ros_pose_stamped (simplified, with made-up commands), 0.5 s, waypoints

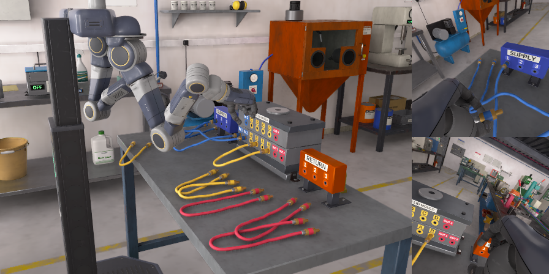R 397 -448 1106, 37 20 -91, 92 -16 35, 20, tips 15 23 124, 16 71 126, 6 44 74, -10 40 66, -21 39 59. L 324 72 997, 39 -28 -88, -57 -82 1, 4, tips 17 -33 125, 16 -59 125, 7 -45 63, -10 -43 56, -22 -42 51. Base. Camera -231 -1541 1445, 39 87 -31, 91 -41 0
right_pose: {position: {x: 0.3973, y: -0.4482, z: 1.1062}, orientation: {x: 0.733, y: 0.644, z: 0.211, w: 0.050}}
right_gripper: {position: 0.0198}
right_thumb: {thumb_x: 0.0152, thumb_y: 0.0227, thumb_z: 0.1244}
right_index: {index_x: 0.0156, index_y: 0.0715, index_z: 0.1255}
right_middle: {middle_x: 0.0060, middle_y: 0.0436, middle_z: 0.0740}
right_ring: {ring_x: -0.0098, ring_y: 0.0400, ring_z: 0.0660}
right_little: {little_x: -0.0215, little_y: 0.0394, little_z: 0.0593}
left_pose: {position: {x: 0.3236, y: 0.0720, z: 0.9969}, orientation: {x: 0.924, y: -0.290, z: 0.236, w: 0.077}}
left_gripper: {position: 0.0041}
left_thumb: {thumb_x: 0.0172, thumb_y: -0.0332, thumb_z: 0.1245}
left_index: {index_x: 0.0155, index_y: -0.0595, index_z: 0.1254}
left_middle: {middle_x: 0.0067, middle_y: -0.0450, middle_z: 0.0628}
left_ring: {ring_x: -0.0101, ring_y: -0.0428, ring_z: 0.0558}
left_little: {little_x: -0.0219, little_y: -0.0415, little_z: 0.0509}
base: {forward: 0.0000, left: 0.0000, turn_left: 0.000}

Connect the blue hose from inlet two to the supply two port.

right_pose: {position: {x: 0.3978, y: -0.4485, z: 1.1058}, orientation: {x: 0.733, y: 0.644, z: 0.211, w: 0.050}}
right_gripper: {position: 0.0192}
right_thumb: {thumb_x: 0.0153, thumb_y: 0.0236, thumb_z: 0.1237}
right_index: {index_x: 0.0155, index_y: 0.0717, index_z: 0.1247}
right_middle: {middle_x: 0.0059, middle_y: 0.0438, middle_z: 0.0742}
right_little: {little_x: -0.0209, little_y: 0.0394, little_z: 0.0586}
left_pose: {position: {x: 0.4293, y: 0.0920, z: 0.9954}, orientation: {x: 0.968, y: -0.056, z: 0.245, w: 0.013}}
left_gripper: {position: 0.0000}
left_thumb: {thumb_x: 0.0181, thumb_y: -0.0451, thumb_z: 0.1216}
left_index: {index_x: 0.0175, index_y: -0.0476, index_z: 0.1215}
left_middle: {middle_x: 0.0067, middle_y: -0.0451, middle_z: 0.0628}
left_ring: {ring_x: -0.0105, ring_y: -0.0424, ring_z: 0.0563}
left_little: {little_x: -0.0211, little_y: -0.0407, little_z: 0.0516}
base: {forward: 0.0002, left: 0.0000, turn_left: 0.000}
